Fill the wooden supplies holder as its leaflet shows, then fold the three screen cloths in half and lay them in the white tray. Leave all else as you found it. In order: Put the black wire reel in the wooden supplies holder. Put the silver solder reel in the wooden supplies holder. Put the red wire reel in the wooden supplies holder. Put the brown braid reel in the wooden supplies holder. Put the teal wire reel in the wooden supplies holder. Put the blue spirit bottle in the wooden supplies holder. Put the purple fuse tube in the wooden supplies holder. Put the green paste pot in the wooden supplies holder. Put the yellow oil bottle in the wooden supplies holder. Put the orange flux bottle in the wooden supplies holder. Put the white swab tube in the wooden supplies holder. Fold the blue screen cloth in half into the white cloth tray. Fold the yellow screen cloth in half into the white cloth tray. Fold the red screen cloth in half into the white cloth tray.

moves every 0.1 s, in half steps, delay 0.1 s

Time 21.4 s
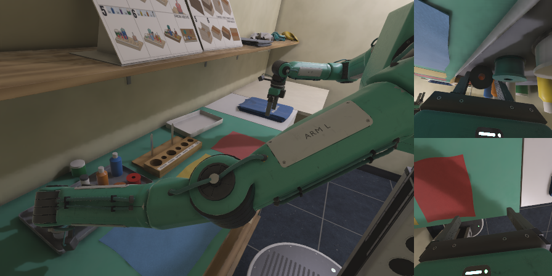C529 R593600517500600501549499587110e684544535 L436631377512564576401500516057e515563318

L500502500
L502500499
hold
hold
hold
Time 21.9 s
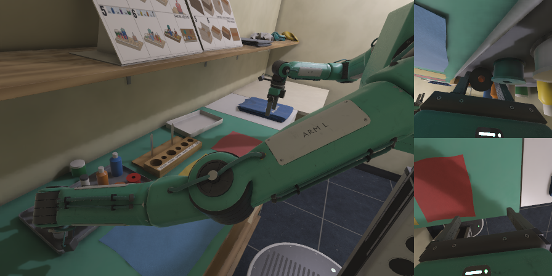C529 R593600517500600501549499587110e684544535 L436633377512565575401500516057e514563319

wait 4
L504496500500500500460
L504496500500500500460
L504498498500500500460
L502498499500500500490
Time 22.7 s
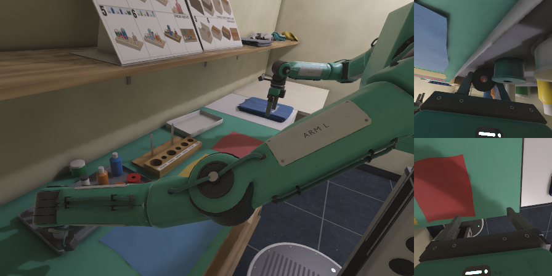C529 R593600517500600501549499587110e684544535 L436632377512565575401500516046e515563319

L502498499500500500490
L502498499500500500490
hold
hold
hold
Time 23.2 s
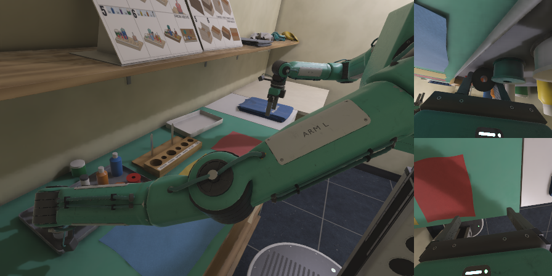C529 R593600517500600501549499587110e684544535 L436632377512565575401500516046e514562320

hold
L504492500
L504486500
L504482498
L504482498503502501500
hold
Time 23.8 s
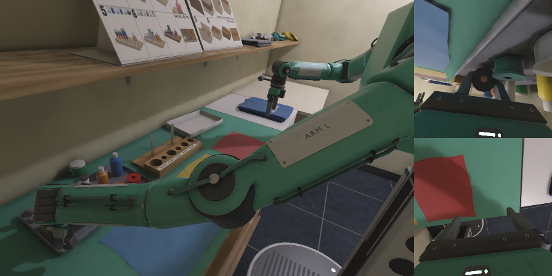C529 R592600517500600500549499587110e684544535 L436631377512565575401500516046e515563317

hold
hold
L502496499
hold
L504490498
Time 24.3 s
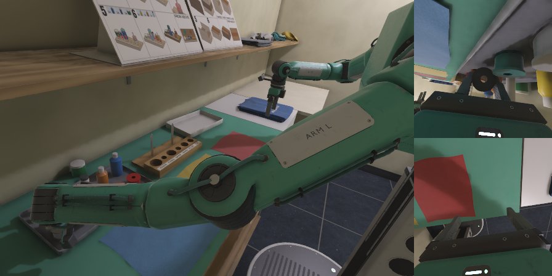C529 R593600517500600501549499587110e684544535 L436629377513564576401500517046e515562317

L504482500e499490487
L504472500
L504464500
L507458501500500500500
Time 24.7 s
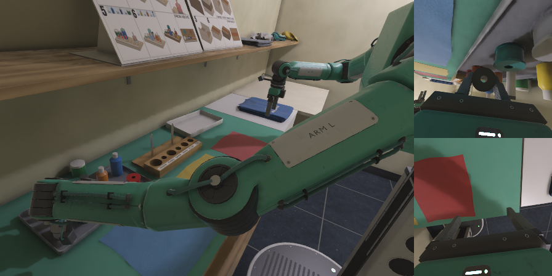C529 R593600517500600501549499587110e684544535 L436626377513564576401500517046e515561313

L510454502498500501500
L511456504497504503500
L513462505494508505500
L515478509490514507500
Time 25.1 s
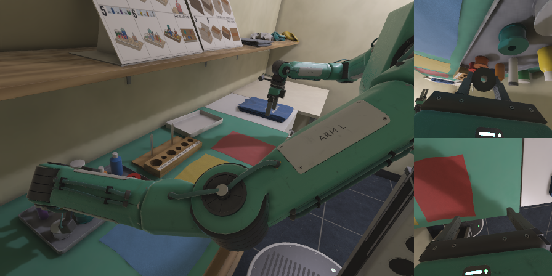C529 R593600517500600501549499587110e684544535 L438617378513566574402499518046e516559306

L516490512489518509500
L519496513487520510500
L520496511487520510500
L519496509486520508500
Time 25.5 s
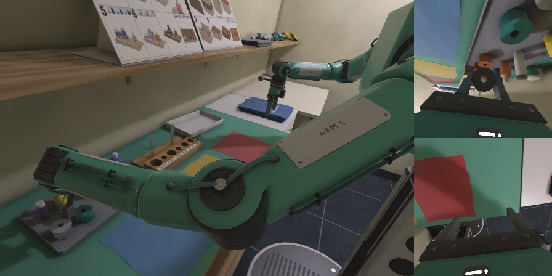C529 R592601517500600500549499587110e684544535 L441616380517573566405494531046e515557305

L518496512487520510500
L516498512485520511500
L518498512485520511500
L518496512487518510500
